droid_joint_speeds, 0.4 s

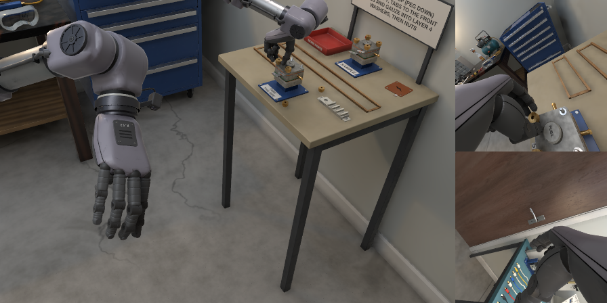R joints -17 26 135 159 94 -157, 338 -368 292, -13 -48 -87, 90 -42 10, 96, tips 15 -12 123, 26 105 124, 5 106 125, -16 106 122, -40 102 103. L joints -8 24 83 13 -111 161, 219 495 104, 0 1 -100, 97 -26 -1, 20, tips 15 -29 125, 22 -65 125, 5 -64 126, -11 -40 66, -27 -38 59. Torso joints 734. Base. Camera 701 -662 797, -37 65 -66, 86 52 3

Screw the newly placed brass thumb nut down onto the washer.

[0.00, 0.01, 0.00, 0.00, 0.00, 0.00, 0.00, 0.000, 0.000, 0.000, 0.000, 0.000, 0.000, 0.000, 0.000, 0.000, 0.000, 0.000, 0.000, 0.000, 0.000, 0.000, -0.21, -0.16, 0.19, -0.64, 0.30, -0.82, 1.00, 0.000, -0.016, 0.002, 0.000, 0.014, 0.000, 0.000, 0.016, 0.002, 0.000, 0.000, 0.000, 0.000, 0.000, 0.000, 0.000, 0.000, 0.000, 0.000]
